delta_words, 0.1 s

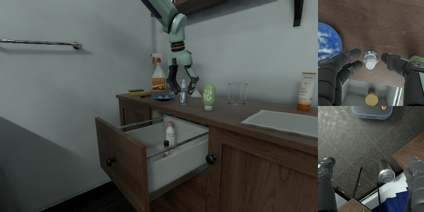R 63 -95 -54, 0 100 0, 13 0 99, 152, tips 0 -92 177, 15 90 178, -15 90 178. L 110 108 802, 15 97 18, 77 0 -64, 43, tips 0 34 177, 15 -31 178, -15 -31 178. Camera 403, -1 22 98, 100 3 0

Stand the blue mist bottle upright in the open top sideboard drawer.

R right 0 L down 4 away 1 tipaway 0 close 9t500495500i500505500m500505500
